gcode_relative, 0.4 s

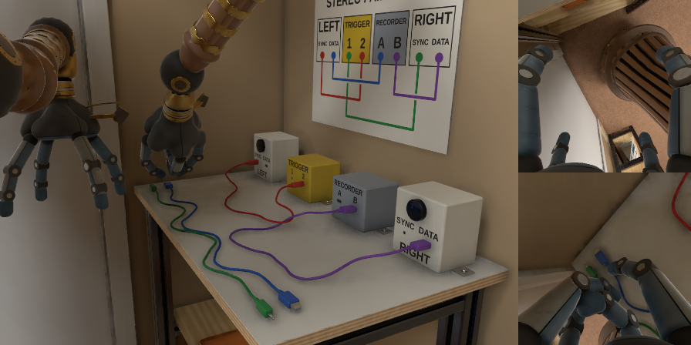R 568 294 852, 21 53 -82, -30 -76 -57, 0, tips 0 19 149, 20 0 179, 0 -24 109, -20 0 179. L 313 248 861, -7 -15 -99, 11 -98 14, 195, tips 0 110 179, 110 0 179, 0 -110 179, -110 0 179. Base. Camera 1 -575 1127, 68 69 -26, 71 -70 0

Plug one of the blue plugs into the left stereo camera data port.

T1 G91 G1 X7.4 Y14.9 Z-26.1 A0.0 B0.3 C0.8 S0.0
T1 M100 (thumb) 0.0 -0.2 -1.1
